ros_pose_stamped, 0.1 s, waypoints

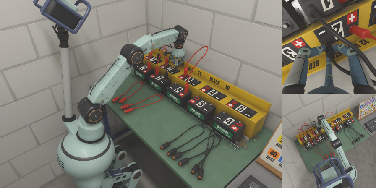R 641 19 193, 15 18 -97, 78 59 22, 19, tips 0 -16 146, 16 10 146, -14 8 145. Base. Camera -324 -903 949, 46 65 -61, 79 -61 -5
pose: {position: {x: 0.6411, y: 0.0191, z: 0.1934}, orientation: {x: 0.440, y: 0.891, z: 0.112, w: 0.027}}
gripper: {position: 0.0186}
thumb: {thumb_x: 0.0000, thumb_y: -0.0165, thumb_z: 0.1457}
index: {index_x: 0.0162, index_y: 0.0098, index_z: 0.1464}
middle: {middle_x: -0.0145, middle_y: 0.0081, middle_z: 0.1452}
base: {forward: 0.0000, left: 0.0000, turn_left: 0.000}

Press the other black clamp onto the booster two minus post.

pose: {position: {x: 0.6411, y: 0.0191, z: 0.1864}, orientation: {x: 0.440, y: 0.891, z: 0.112, w: 0.027}}
gripper: {position: 0.0037}
thumb: {thumb_x: 0.0000, thumb_y: -0.0022, thumb_z: 0.1385}
index: {index_x: -0.0040, index_y: -0.0024, index_z: 0.1350}
middle: {middle_x: 0.0029, middle_y: -0.0017, middle_z: 0.1350}
base: {forward: -0.0003, left: 0.0002, turn_left: 0.000}
